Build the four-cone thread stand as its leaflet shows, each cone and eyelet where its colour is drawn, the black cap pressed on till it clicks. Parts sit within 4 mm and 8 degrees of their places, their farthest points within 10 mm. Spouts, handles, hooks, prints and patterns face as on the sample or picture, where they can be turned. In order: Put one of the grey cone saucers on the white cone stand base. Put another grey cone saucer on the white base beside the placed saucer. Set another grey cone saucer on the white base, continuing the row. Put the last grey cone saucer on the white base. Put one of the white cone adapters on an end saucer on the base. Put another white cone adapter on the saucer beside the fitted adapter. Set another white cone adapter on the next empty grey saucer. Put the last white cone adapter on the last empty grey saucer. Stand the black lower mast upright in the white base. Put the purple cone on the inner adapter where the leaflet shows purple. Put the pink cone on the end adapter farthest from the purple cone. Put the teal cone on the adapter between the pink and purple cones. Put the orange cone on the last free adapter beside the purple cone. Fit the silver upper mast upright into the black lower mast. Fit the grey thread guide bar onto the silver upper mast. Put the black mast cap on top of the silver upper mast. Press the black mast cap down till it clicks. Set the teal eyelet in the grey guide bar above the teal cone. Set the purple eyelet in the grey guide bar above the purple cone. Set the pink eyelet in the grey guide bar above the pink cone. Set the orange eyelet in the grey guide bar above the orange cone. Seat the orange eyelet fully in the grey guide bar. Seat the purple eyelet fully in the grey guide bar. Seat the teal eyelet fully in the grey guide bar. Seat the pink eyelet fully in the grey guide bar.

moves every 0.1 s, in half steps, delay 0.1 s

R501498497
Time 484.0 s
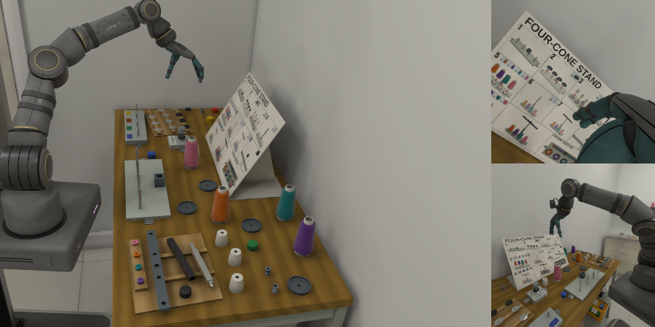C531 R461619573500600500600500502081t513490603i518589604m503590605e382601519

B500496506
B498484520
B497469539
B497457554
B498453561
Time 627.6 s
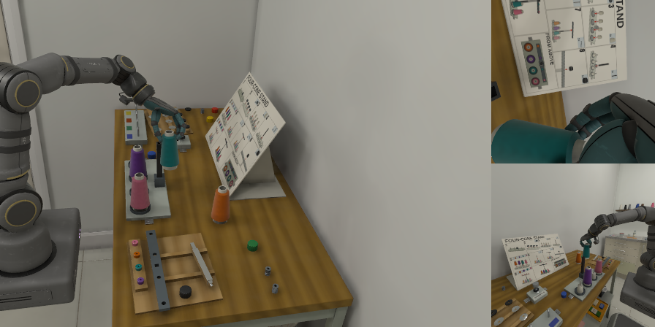C531 R455642516521582447594499535032t513517604i518562605m504562605e387591460

R392534516499524503500
R422544511499522503500
R454546507498516501500
R479534503498510501500
R494520501
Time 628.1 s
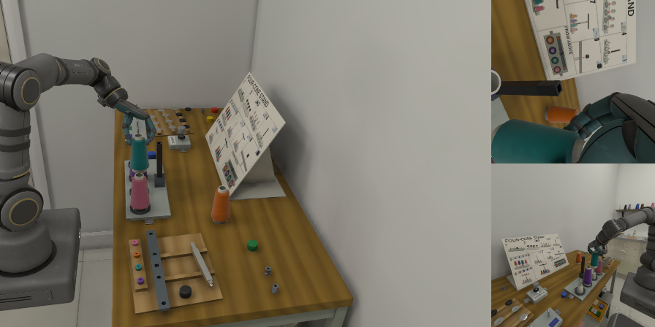C531 R436649519512582444598499520032t513517604i518562605m504562605e386591463

hold
R502502499501500502500
hold
hold
R503500496505500502500
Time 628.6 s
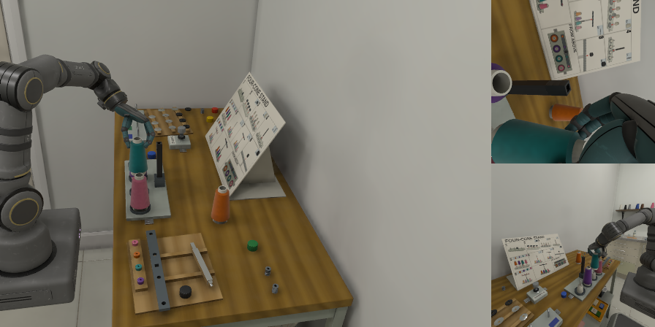C531 R436651519511582444598500519032t513517604i518562605m504562605e387592464

R503502496508500502500
R503508496
R501516497
R502532499
R502546499
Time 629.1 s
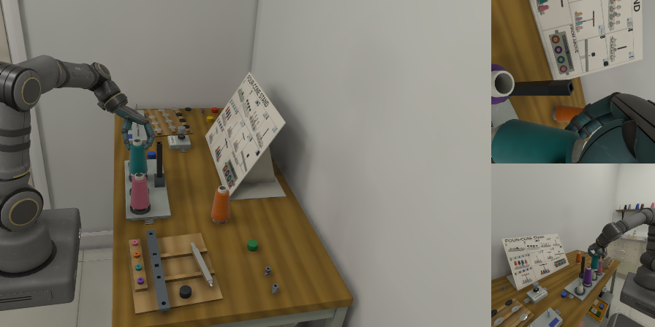C531 R436653519510584447598500519032t513517604i518562605m504562605e386592463

R502556499t503524493i499484496m500493499
R501558497
R501554497
R501546497
R502534499
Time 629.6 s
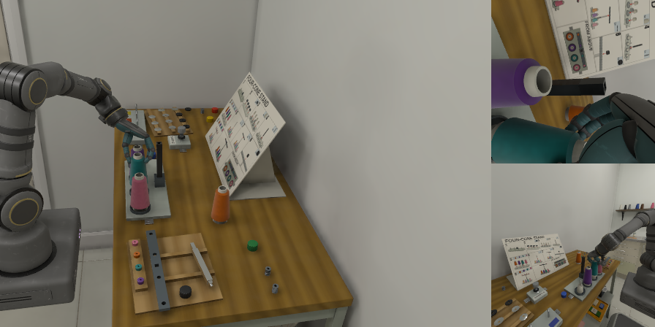C531 R436664518510584446598500519032t513517604i518562605m503562605e388592466

R502522499
R502512499
hold
hold
hold
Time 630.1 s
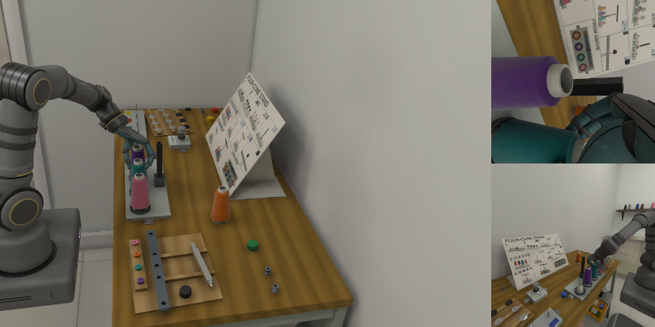C531 R436668518510584447598500519032t513517604i517562605m503562605e389593467

Rt501516496i500489498m500495499
Rt500504500i500497500m500499500
Rt500499500i500501500m500501500
Rt500499500i500501500m500502500
Rt500499500i500502500m500502500
Rt501498500i500502500m500503500
Rt501493500i500507500m500506500
Rt500493500i500507500
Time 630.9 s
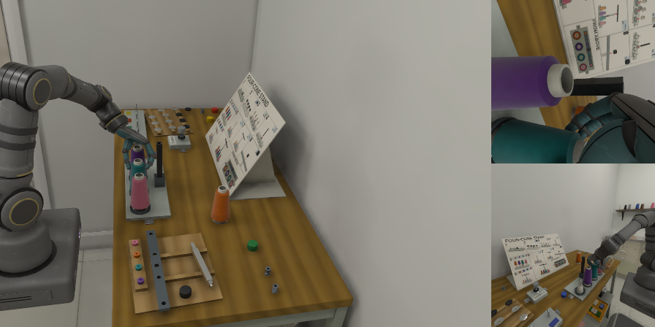C531 R436668518510584447598500519038t513514605i518565605m503564606e389593467

Rt500495500i500504500
hold
R502494499
R502482499
R502466499t500497500i500503500m500504500
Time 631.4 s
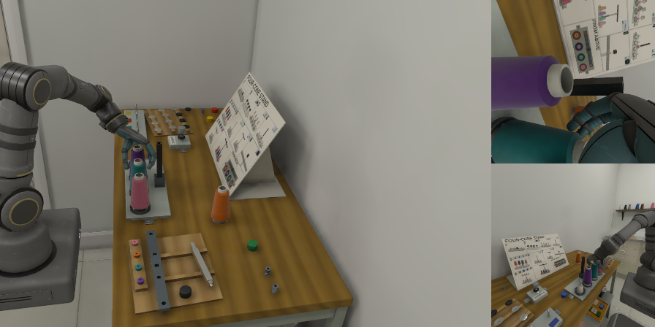C531 R436668518510584447598500519049t513508605i518570605m503569606e389593467

R501448497503502501500t500496500
R507440496504504500500i500503500
R525442488510508501500
R555456479516514500500
R589472467525520500500
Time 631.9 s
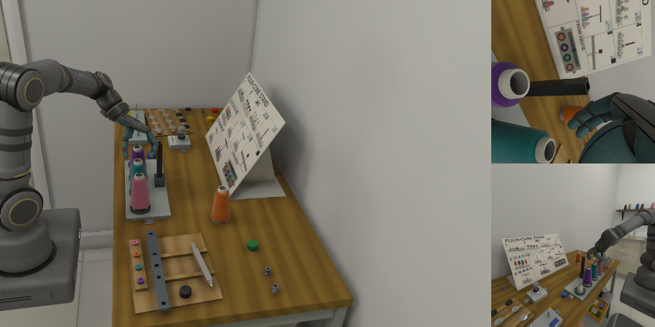C531 R438658518509586449599500516056t513505605i518573605m503573606e387592464

R617484456530524500500
R634492449532526500500
R639496446533526498500
R639498446533526498500
R639498446533526498500
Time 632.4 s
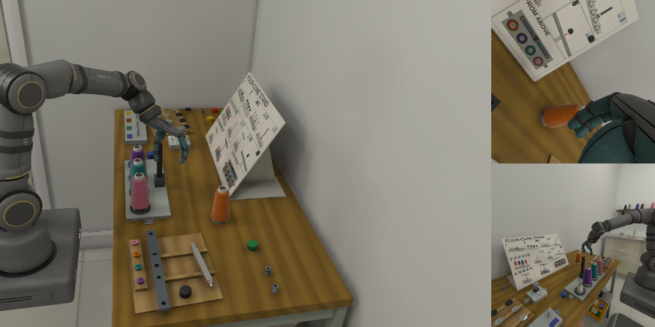C531 R462655509501595468600498499056t513505605i518574605m503573606e389592461

R640498447533526498500
R637502447533528498500
R626512451532526496500
R605520458529524495500
R571528472523518496500
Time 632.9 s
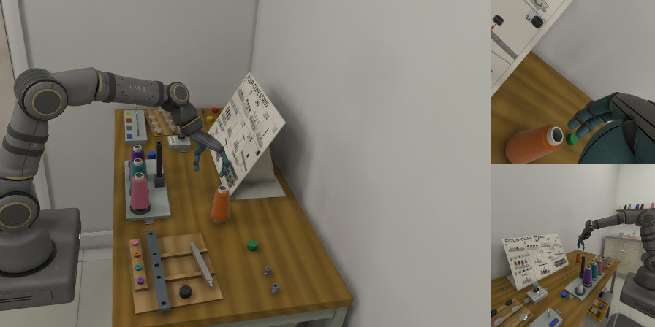C531 R490656499498600491598500479056t513505605i518574605m503573606e400594462

R540526485517512497500
R517518493
R503510498
R500502500502502499500
hold
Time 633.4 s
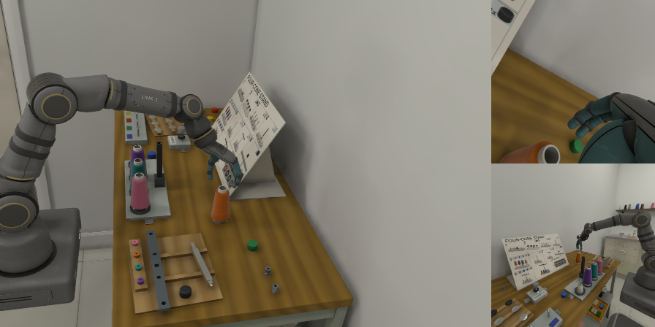C531 R497660497499600500596501472056t513505605i518574605m503573606e405596463

hold
R500506500
R500516500
R502532499
R502544499499498498500
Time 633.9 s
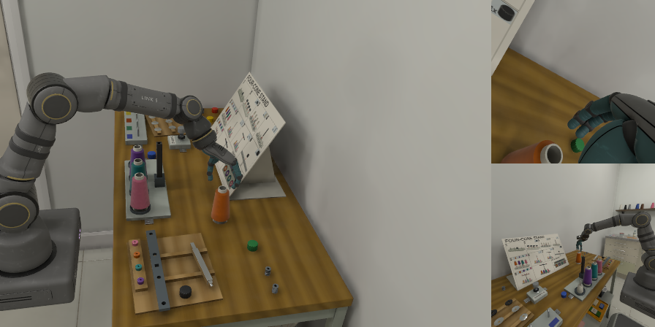C531 R497662497500600500596500471056t513505605i518574605m503573606e405596463

R501548497
R499544498
R501534497
R502524499
R502514499
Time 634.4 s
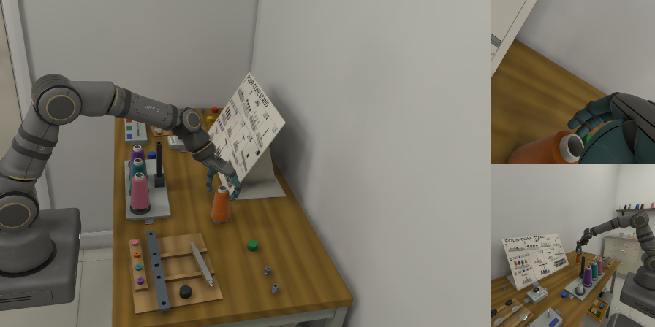C531 R497670497500600500596500472056t513505605i518574605m503573606e407597464

hold
hold
hold
Rt500506500i500495500m501494500
Rt500511500i500489500m501489500
Rt500512500i500488500m500488500
